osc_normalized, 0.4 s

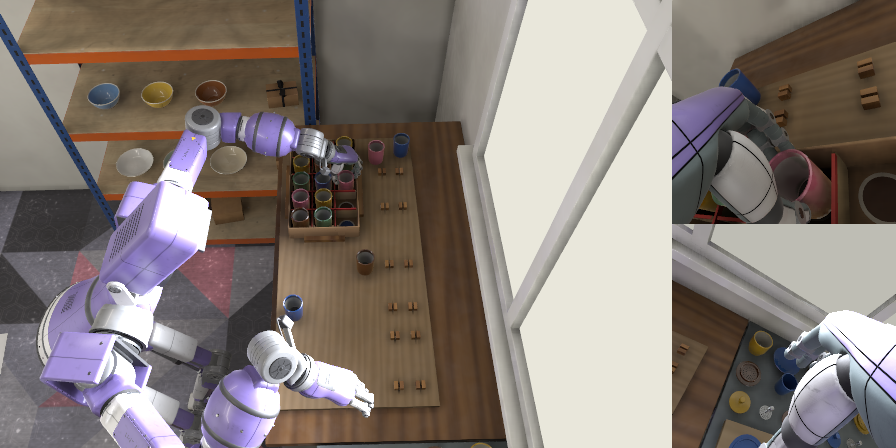R 555 -174 357, 0 0 -100, 100 0 0, 96, tips 15 -12 123, 21 106 124, 4 106 125, -13 107 122. L 463 583 83, 0 0 -100, -79 -61 0, 45, tips 15 -15 124, 24 -75 125, 6 -75 125, -10 -43 56. Base. Camera 632 -547 1506, -10 55 -83, 99 15 -2

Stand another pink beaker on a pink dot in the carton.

[0.000, 0.000, 0.000, 0.000, 0.000, 0.000, -1.00, 0.000, 0.000, 0.000, 0.000, 0.000, 0.000, 0.000, 0.000, 0.000, 0.000, 0.000, 0.000, 0.001, -0.008, 0.089, 0.000, 0.001, -0.013, -0.05, -0.001, 0.064, 0.001, 0.003, -0.036, 0.002, 0.000, -0.036, 0.003, 0.000, 0.000, 0.000, 0.000, 0.000, 0.000]
